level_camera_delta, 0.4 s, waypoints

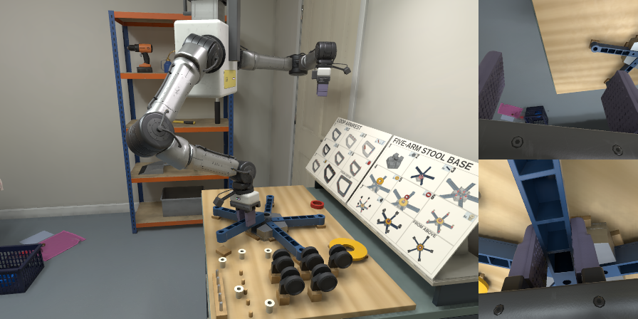R 30 493 907, 11 99 -11, -69 16 71, 25. L 362 94 1327, 0 100 0, -20 0 -98, 94. Base. Camera 1406, 0 29 96, 100 -1 0

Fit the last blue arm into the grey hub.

R499506501499500501475 L500500500 B500500500
